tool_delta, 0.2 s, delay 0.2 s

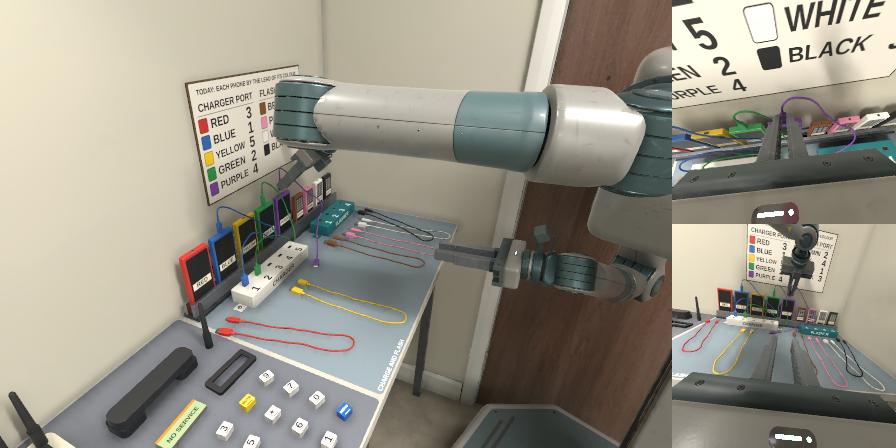R 238 456 735, -86 10 50, 50 -1 87, 26. L -149 381 978, -64 70 31, 44 0 90, 11. Base. Camera 569, -1 46 89, 100 1 0

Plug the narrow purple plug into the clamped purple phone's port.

L491500510500500500489 B500500500
